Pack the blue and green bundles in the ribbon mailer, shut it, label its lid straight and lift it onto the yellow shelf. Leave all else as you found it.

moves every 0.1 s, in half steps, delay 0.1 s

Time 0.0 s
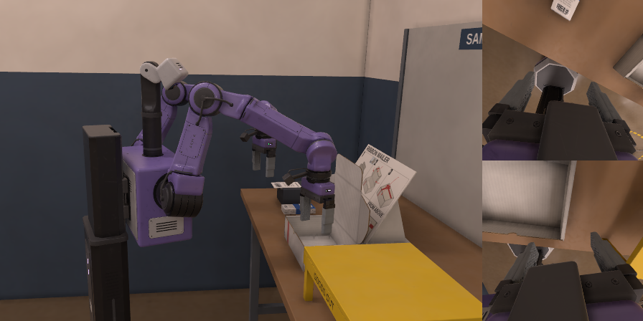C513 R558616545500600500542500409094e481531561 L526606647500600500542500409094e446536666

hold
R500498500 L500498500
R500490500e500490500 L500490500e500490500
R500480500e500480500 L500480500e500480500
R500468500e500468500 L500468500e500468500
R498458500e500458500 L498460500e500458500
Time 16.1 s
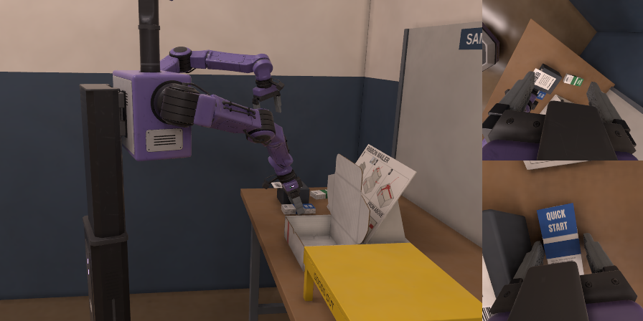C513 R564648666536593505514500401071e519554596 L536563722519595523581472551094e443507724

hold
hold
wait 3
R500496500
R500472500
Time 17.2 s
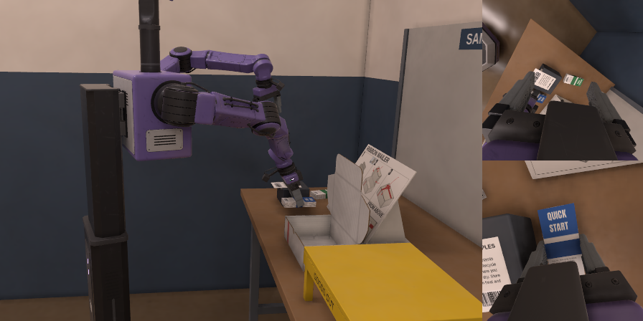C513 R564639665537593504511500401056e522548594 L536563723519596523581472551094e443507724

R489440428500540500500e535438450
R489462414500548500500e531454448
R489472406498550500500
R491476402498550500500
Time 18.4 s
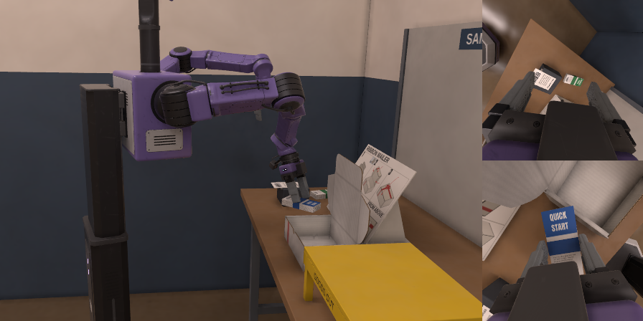C513 R559622618529593476436500423042e535525563 L536563723519595523581472551094e443507724

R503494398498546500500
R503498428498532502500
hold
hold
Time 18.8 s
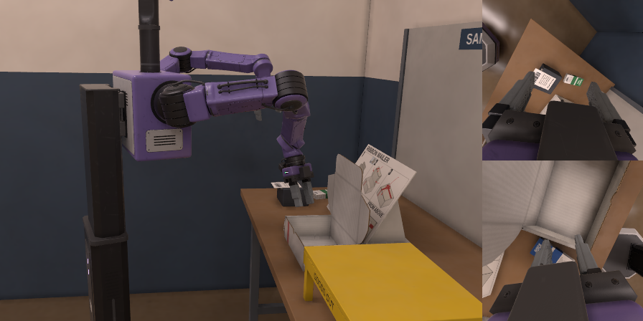C513 R560621602522593470419500441042e536523550 L536563722519595523581472551094e443507724

hold
R498502506500492500500
R496504512500482500503
R492508522500470500500
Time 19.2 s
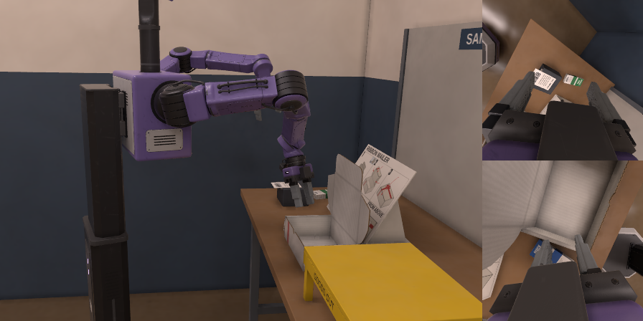C513 R559622603522593470420500440042e536523551 L536563723519595523581472551094e443507724

R490510530500462500507
R488512538500458500500
R486514540500456500508
R485514542500456500500
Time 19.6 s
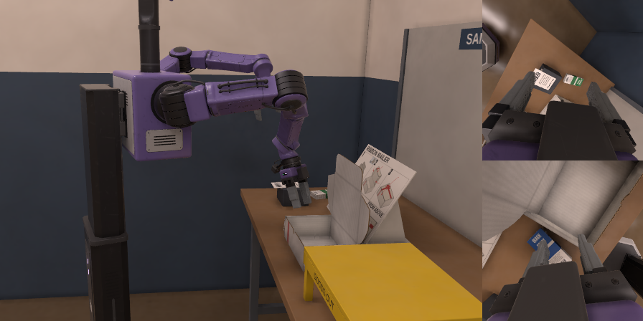C513 R558623608528593476435500424061e536523553 L536563722519595523581472551094e443507724

R485514542500456500508
R485514544500456500500
R485514542500454500500
R487514542502454500500
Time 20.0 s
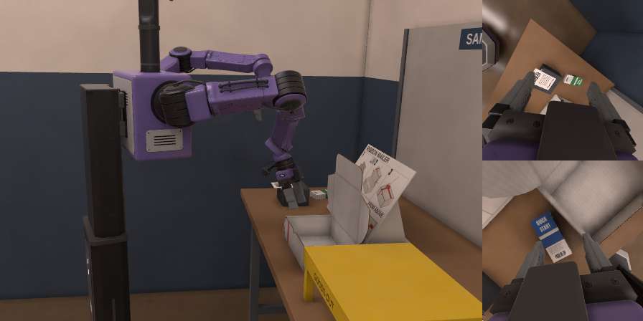C513 R555626615533593483457499410068e536524557 L536563722519595523581472551094e443507724

R486512536502458500500
R490510530502466500500
R490508520500474500500
R494504512500484500500
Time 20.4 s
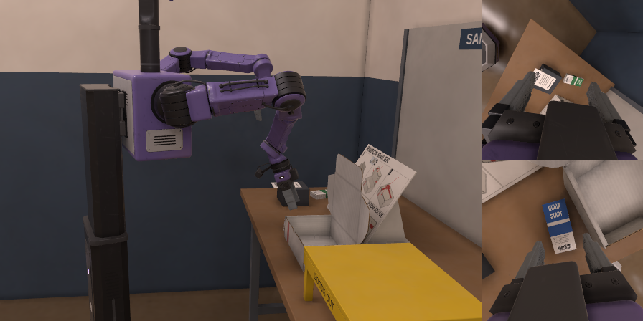C513 R553628622536593493481500402068e535524560 L536563722519595523581472551094e443507724

hold
hold
hold
R512524496
R522552494
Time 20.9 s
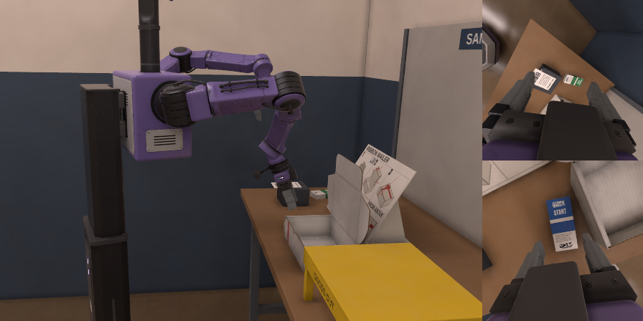C513 R553628623537593494485500401068e535525561 L536563722519595523581472551094e443507724

R534580492
R538590494
R534582494
R526566496
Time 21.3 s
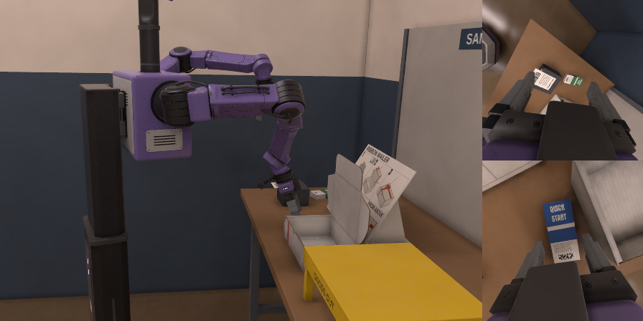C513 R557639622536593494485499401068e536532563 L536563722519595523581472551094e443507724

R514538496
R506518498
hold
hold
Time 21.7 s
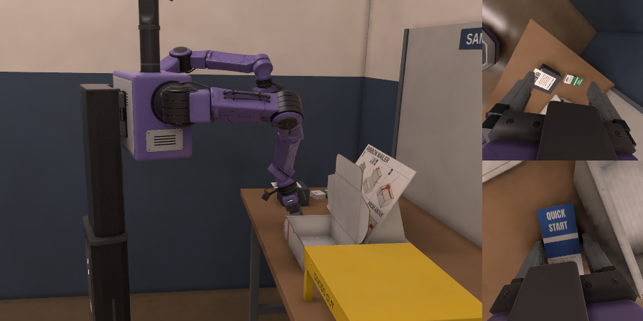C513 R561648621536593494485499401068e535538564 L536563722519595523581472551094e443507724

hold
R500498500500500500474
hold
hold
hold
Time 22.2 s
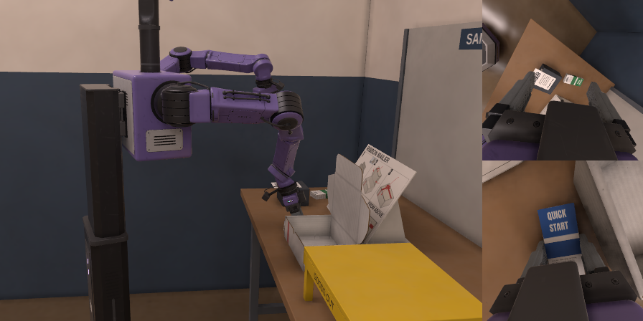C513 R561648621537593494485500401056e535538564 L536563722519595523581472551094e443507724

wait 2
R500486502
R500464502e504478486
R500430502e504458476
R498400498500504500500
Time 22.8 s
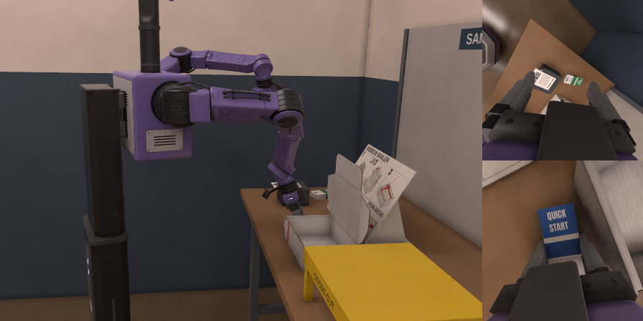C513 R561643621537593494485500401056e536535563 L536564723519596523582472551094e443508724

R496382492500514500500
R494382482498528500500
R494394472498538500500
R498408462496544500500
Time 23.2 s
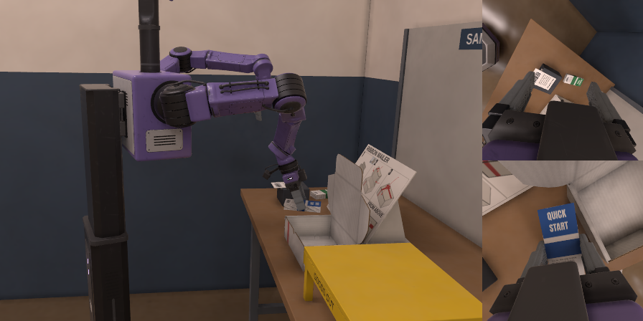C513 R560626619536593491476500403056e536525558 L536563722519595523581472551094e443507724

R499422454498546500500
R503432448498546500500
R505442442498546500500
R507454438498548500500
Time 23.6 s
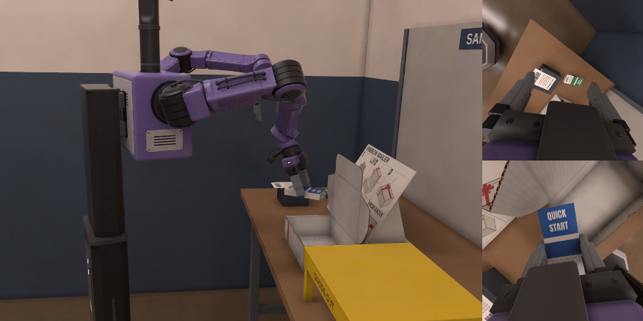C513 R560612612533593481451500413056e534517553 L536563723519595523581472551094e443507724

R507464434498548500500
R509474432498546500500
R509484432500546500500
R511494430500546500500
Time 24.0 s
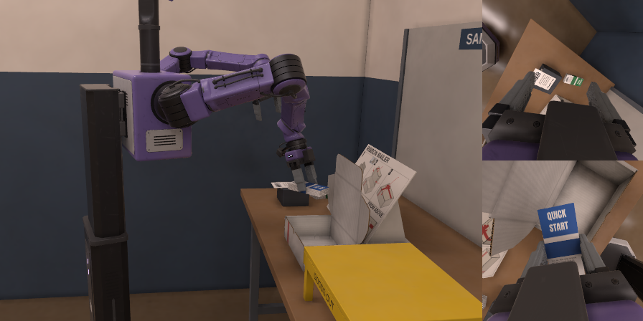C513 R562606599525593472427499432056e533513544 L536563723519595523581472551094e443507724

R511504432500546500500
R511514432500546500500
R509524436500546498500
R507534438500546498500
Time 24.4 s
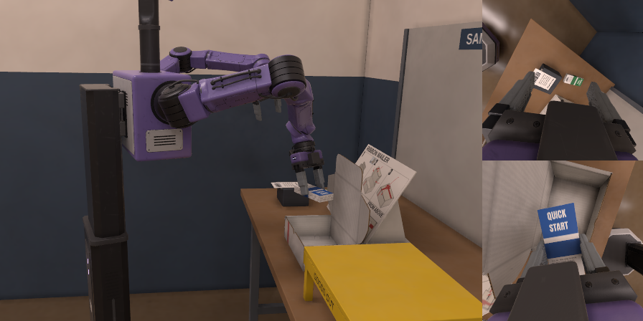C513 R564607589518593467413499451056e532513539 L536563722519595523581472551094e443507724

R507544444500544498500
R505554448500544500500
R503558456500540500500
R502554466500532500500
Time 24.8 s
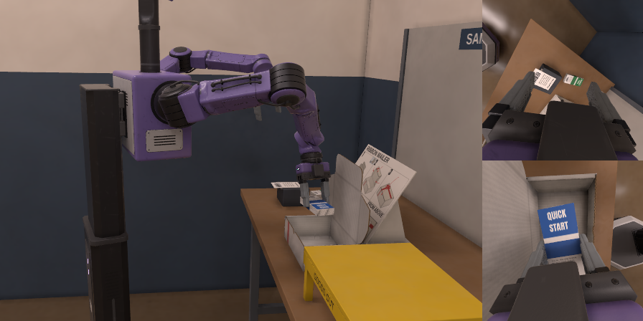C513 R565615579509593463403500476056e532518535 L536563722519595523581472551094e443507724

R502538478500520498500
R500520488
R500506496
hold
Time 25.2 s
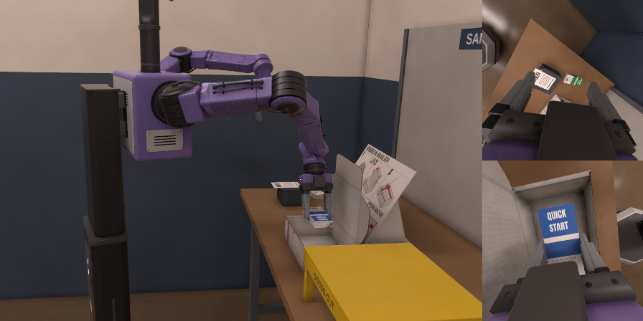C513 R565622575505593462401500488056e533523534 L536563722519595523581472551094e443507724

hold
hold
R500522500
R502548500
R504584500500502500500
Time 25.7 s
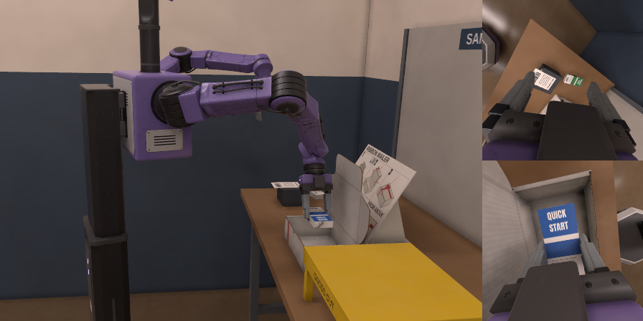C513 R565622575505593463401500488056e533523534 L536563722519595523581472551094e443507724

R504602502
R504598502
R502580502
R502558502
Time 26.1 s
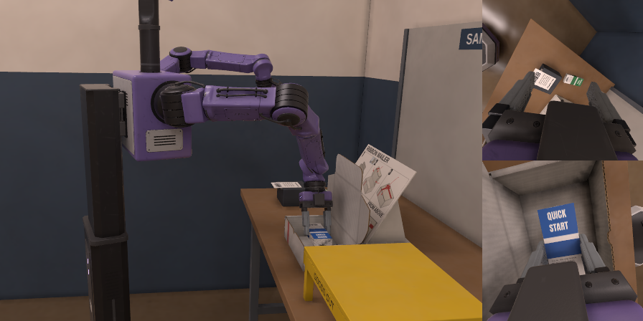C513 R566638575504592462401500489056e535532539 L536563722519595523581472551094e443507724

R498542500e500536506
R500526500e498522498
Re500514500
hold
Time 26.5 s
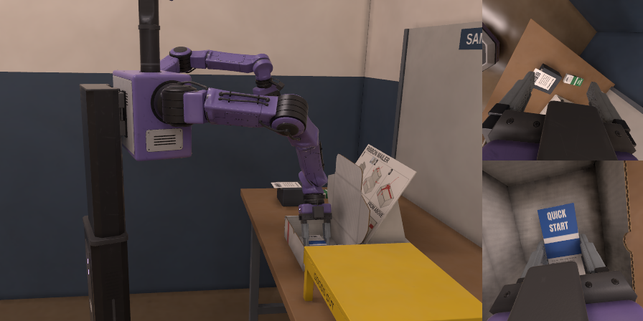C513 R566647575504593462401500489056e535539541 L536563722519595523581472551094e443507724

hold
hold
R498498500500500500518
hold
